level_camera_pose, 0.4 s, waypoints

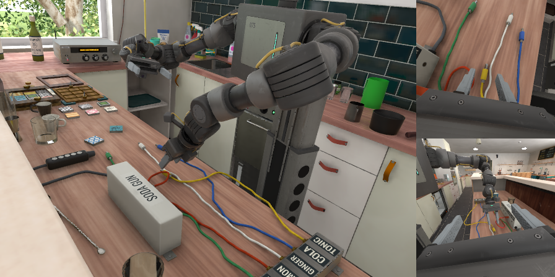R -166 250 1011, 55 7 -83, -81 -20 -55, 110. L -76 465 789, -42 82 39, 68 0 73, 46. Camera 526, 4 43 90, 100 -9 0
R459562503555507417419480445110 L481616447458582539568500573046

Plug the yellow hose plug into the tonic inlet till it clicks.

L481618448459582540570500571046
